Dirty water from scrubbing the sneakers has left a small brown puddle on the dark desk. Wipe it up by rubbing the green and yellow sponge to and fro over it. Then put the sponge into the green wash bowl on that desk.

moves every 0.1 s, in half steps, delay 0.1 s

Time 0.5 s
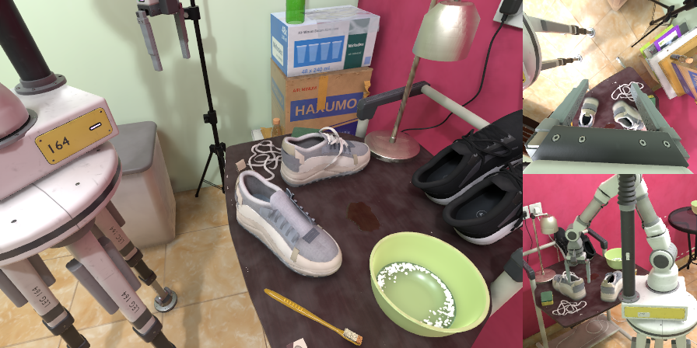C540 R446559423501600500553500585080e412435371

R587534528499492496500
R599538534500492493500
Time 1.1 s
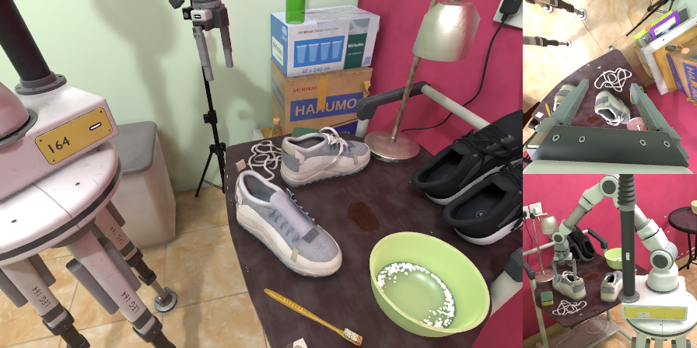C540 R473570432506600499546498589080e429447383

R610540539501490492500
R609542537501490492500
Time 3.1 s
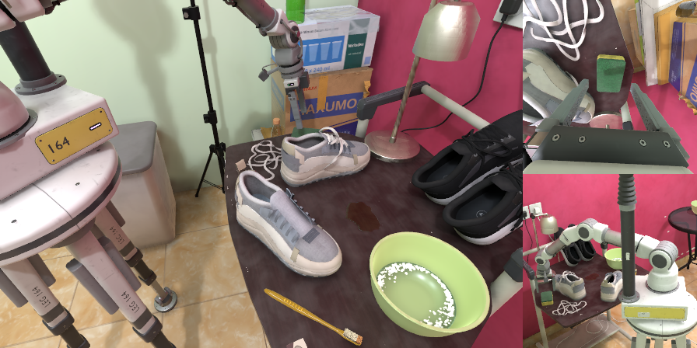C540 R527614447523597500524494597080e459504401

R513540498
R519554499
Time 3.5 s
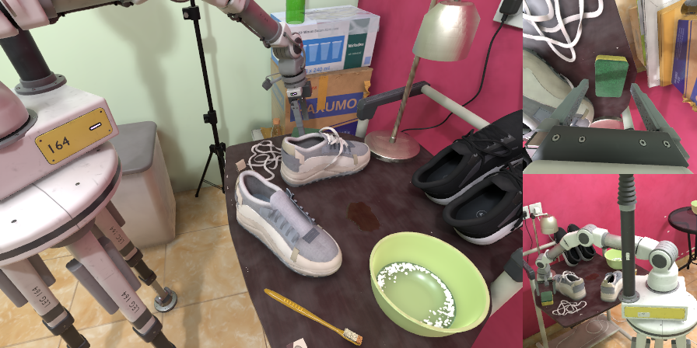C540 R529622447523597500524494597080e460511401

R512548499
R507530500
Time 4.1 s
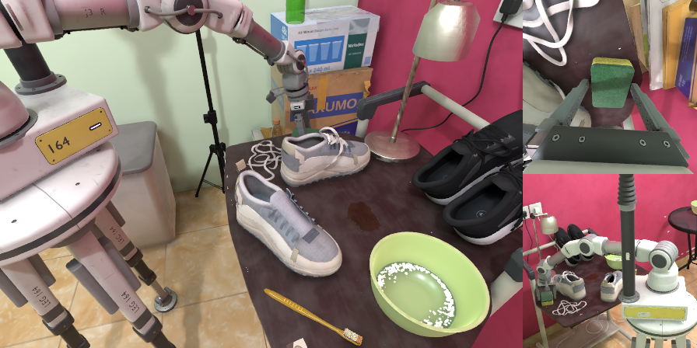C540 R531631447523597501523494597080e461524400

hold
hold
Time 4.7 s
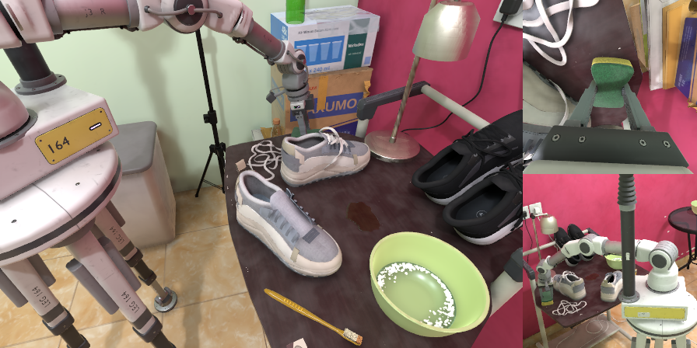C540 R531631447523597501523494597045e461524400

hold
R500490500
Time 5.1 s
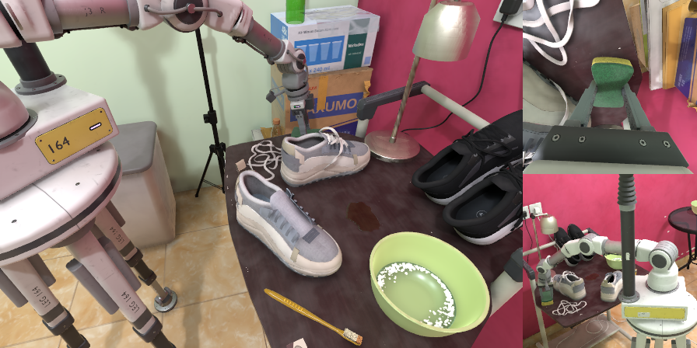C540 R531630447523597501523494597045e461523400

R502416499500502500500
R500396500500504500500
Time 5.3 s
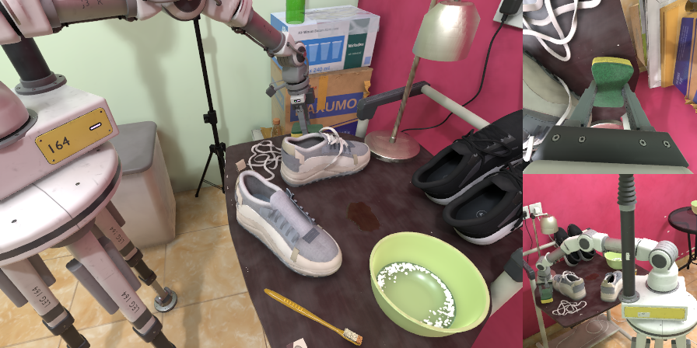C540 R532624447523597501523494597045e461519400

R500386500500504500500
R503382490500504500500
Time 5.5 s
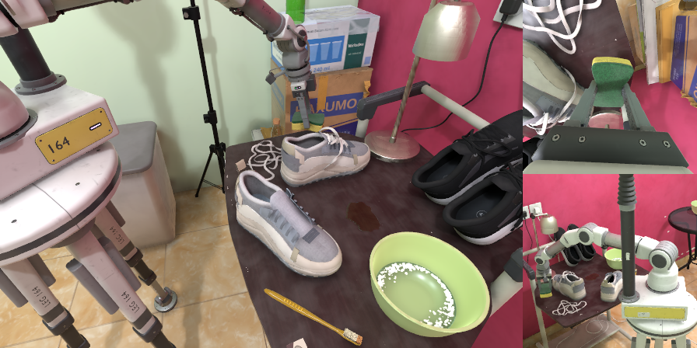C540 R531614447523597500525494597045e461510400

R511386475500506500500
R521404447498506501500
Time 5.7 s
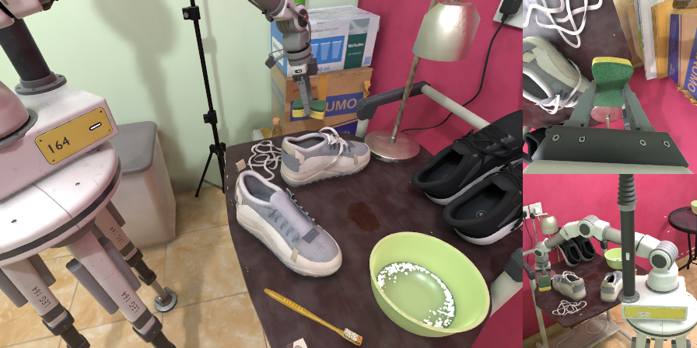C540 R532605446523597500526493596045e460500399

R531428423498506501500
R539458400
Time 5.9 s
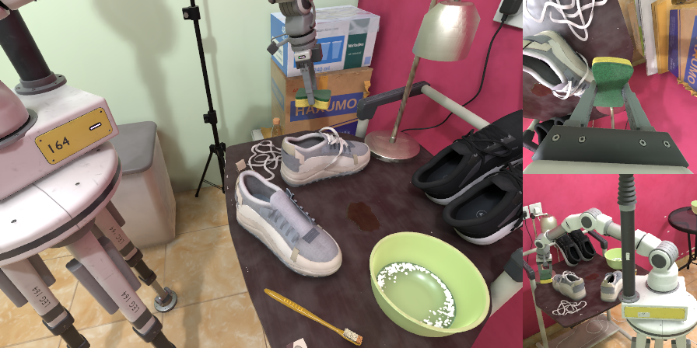C540 R534593440523597500528494596045e460492396

R543480392500504500500e525464432
R545494388500504500500
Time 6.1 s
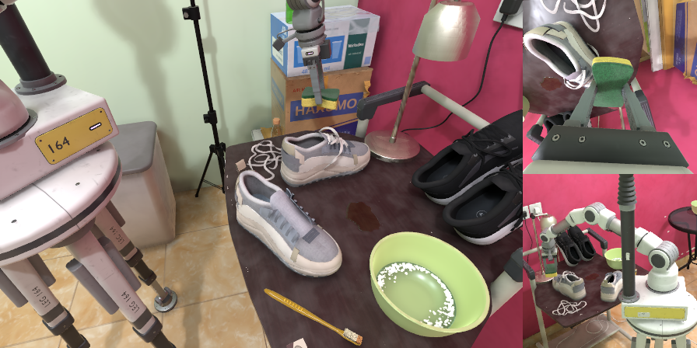C540 R538589430523597499529494595045e461487390

R545500388500504500500
R545500388500504500500
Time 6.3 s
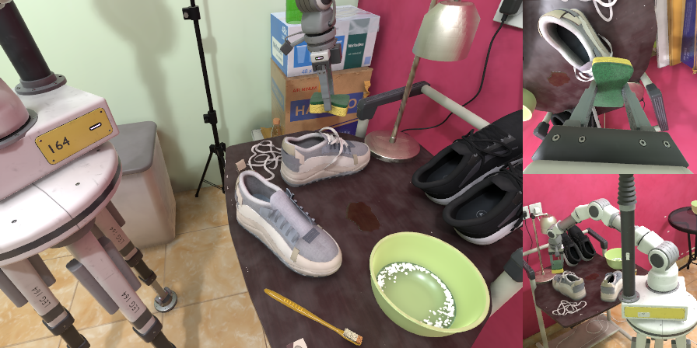C540 R542589419523597499531494595045e463484383

R545500388500506500500
R545500388
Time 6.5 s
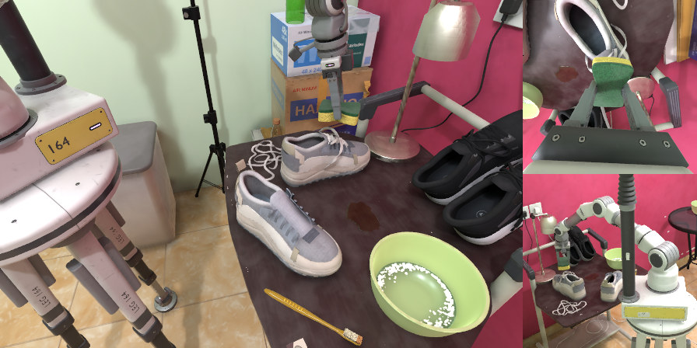C540 R546589408523597499532494595045e466483377

R545504388500504500500
R544516391500504500500
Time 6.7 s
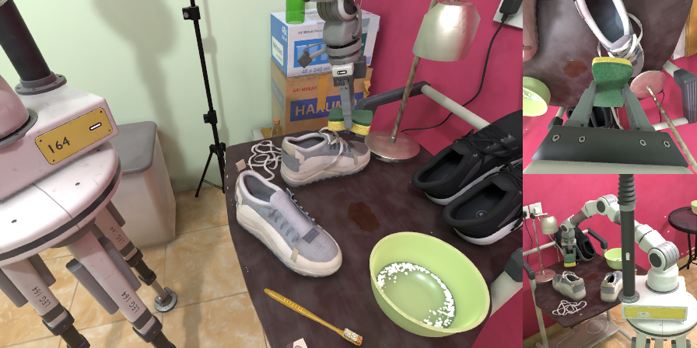C540 R550589397523597498533494594045e468483371

R542532398500506500500
R534562418500506500500
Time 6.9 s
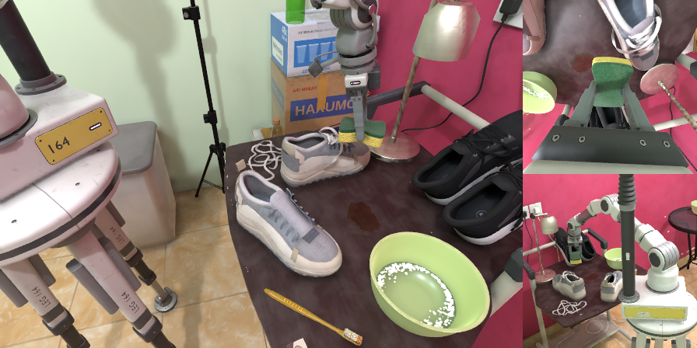C540 R554591387523597498535494593045e470484365

R524588441500506500500
R512610469
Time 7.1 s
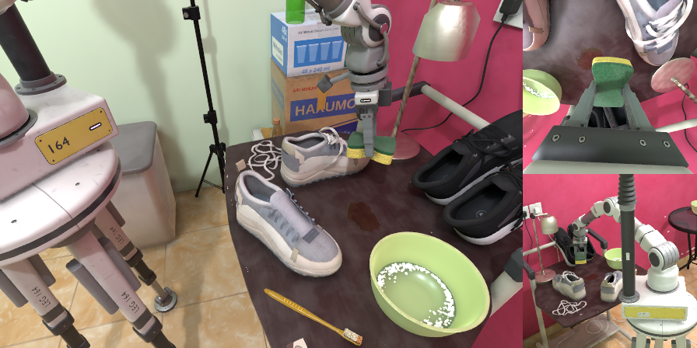C540 R557597379523597498537493593045e472488361

R506614488499504498500
R500612497499504498500
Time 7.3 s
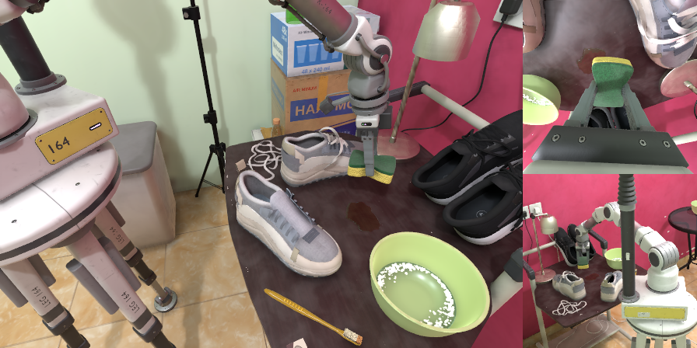C540 R558608376522597498538494592045e475496360

R500600500
R500574500
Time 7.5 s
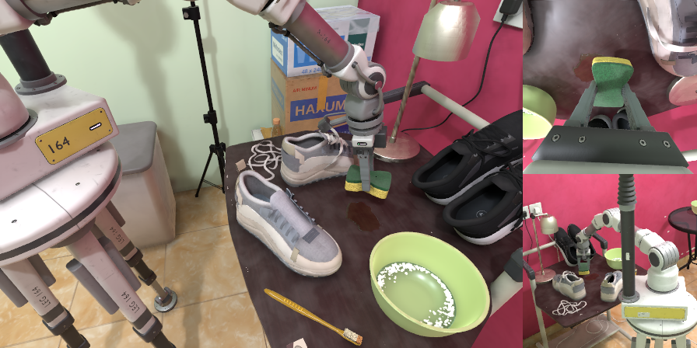C540 R558619376523597497539494592045e477504361

R500546500
R500520500
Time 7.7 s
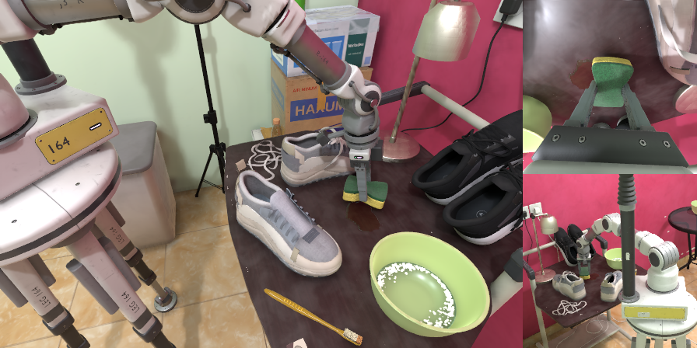C540 R558626376523597497539494592045e478511361

R500508500
hold
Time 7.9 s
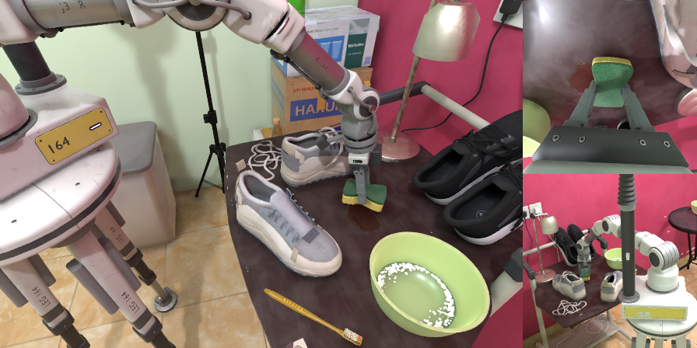C540 R558627376523597497539494592045e478514362

hold
hold
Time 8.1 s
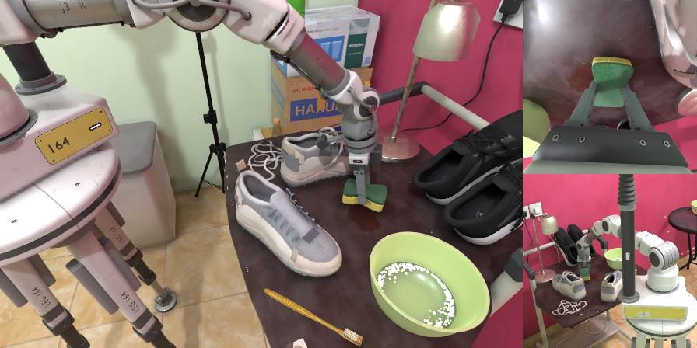C540 R558627376523597497539494592045e478514362

R500508500
R500518500
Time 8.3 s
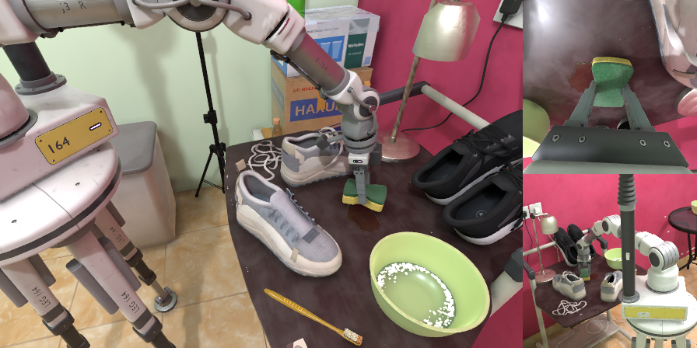C540 R558627376523597497539494592045e478514362

R500526500
R498524497
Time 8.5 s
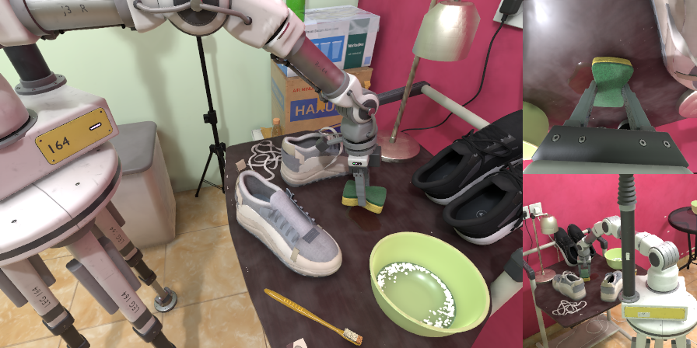C540 R558630376523597497539494592045e478515362

R491514481
R482508459
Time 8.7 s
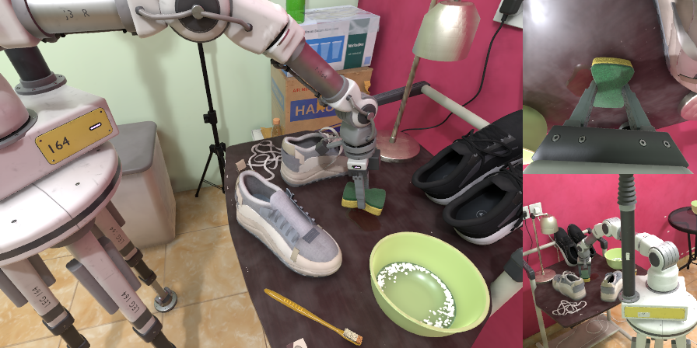C540 R558631376523597497539494592045e478517362

R470506428
R461504409
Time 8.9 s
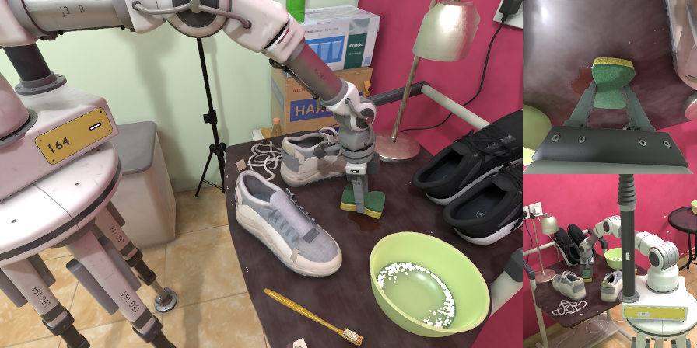C540 R557632372524597497539493592045e478515360

R464504413
R473504436
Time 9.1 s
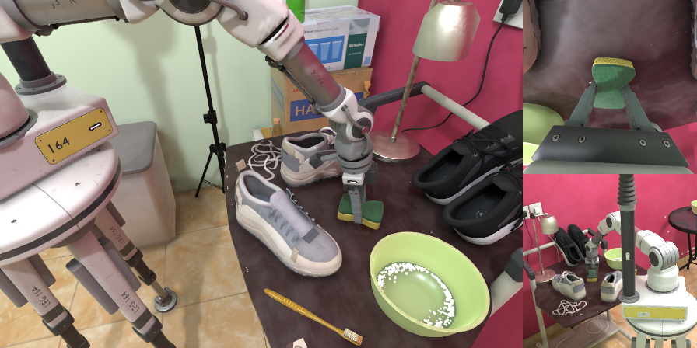C540 R554632366524597497539493592045e478510356

R493504480
R510504520
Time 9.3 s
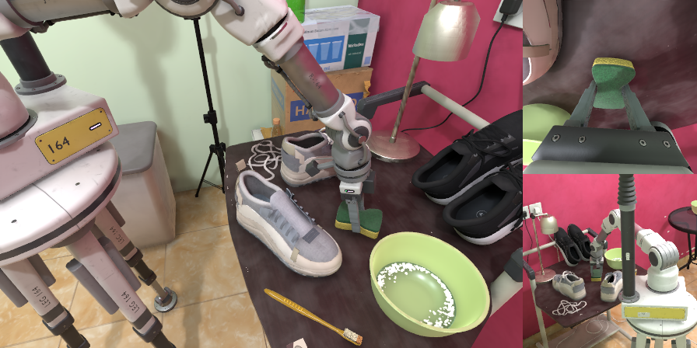C540 R551632358524597497539493592045e478507352

R530504562
R541504587
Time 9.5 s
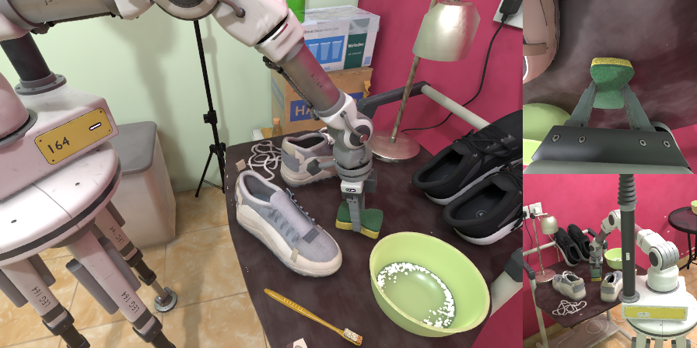C540 R552632361523597497539494592045e478508352

R539504583
R528504562
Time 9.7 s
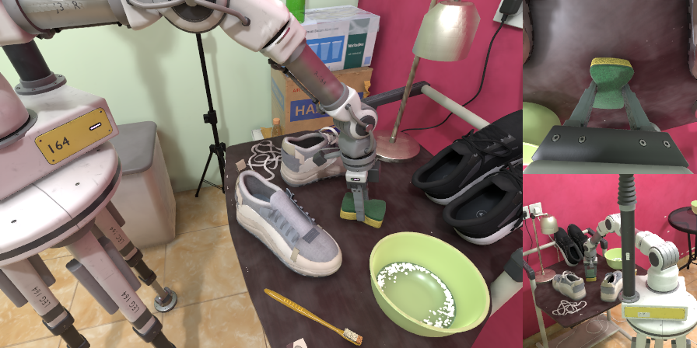C540 R557632369523597496539494592045e478513357

R510502517
R494502475
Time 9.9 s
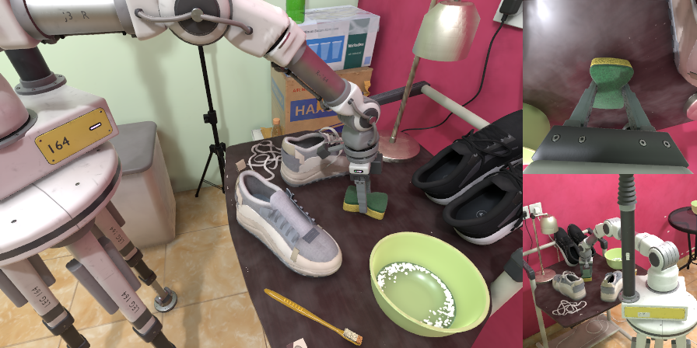C540 R559632374523597496539494592045e478518360

R479502434
R470504411e505456439
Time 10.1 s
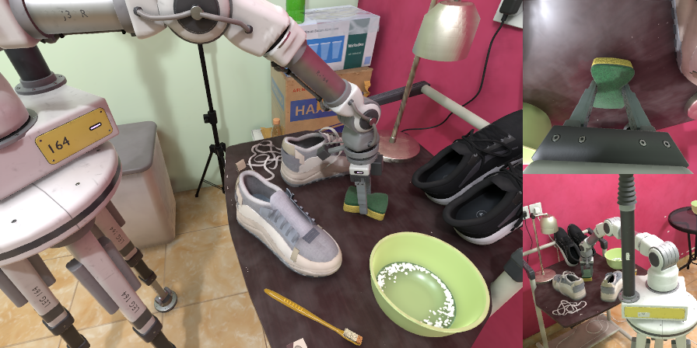C540 R558632371523597497539494592045e478517360

R469504414
R477504435
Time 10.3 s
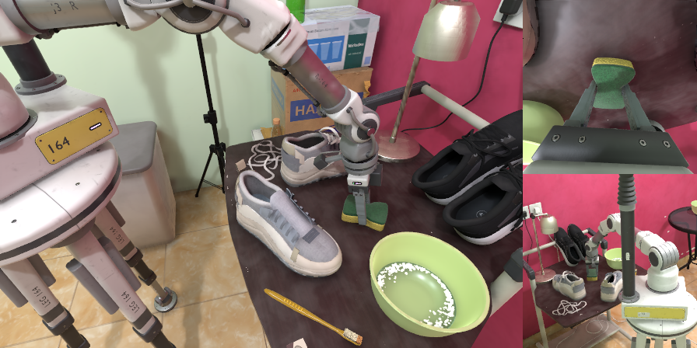C540 R555632362524597497539493592045e479513355

R495504479
R513502521
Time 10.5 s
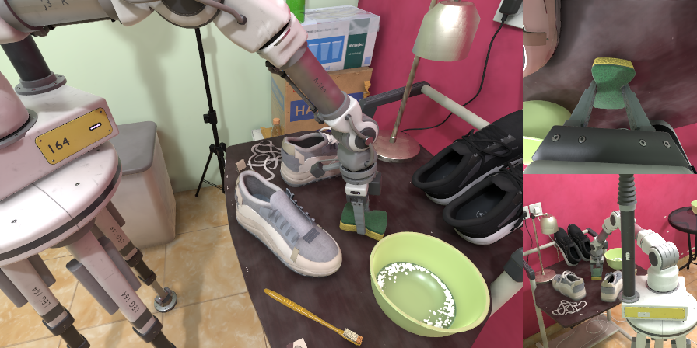C540 R553632357524597497539493592045e479510350

R532504564
R542502588
